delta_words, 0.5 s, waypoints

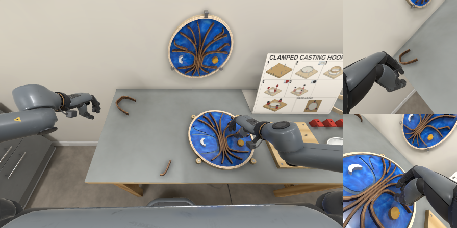R 286 551 303, -4 100 8, -25 -8 96, 16, tips 17 30 124, 25 63 125, 6 63 124, -13 40 66. L -335 475 353, 0 100 0, -25 0 -97, 15, tips 17 -31 124, 25 -62 125, 6 -62 124, -13 -41 67. Base. Camera 608, 0 81 59, 100 0 0

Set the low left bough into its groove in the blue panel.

R left 91 up 8 near 44 tipnear 1 ccw 34 tipright 4 open 1t500500500i500500499m500500499r500500499 L right 0 open 1t499500500i501500500r500500500 B500500500
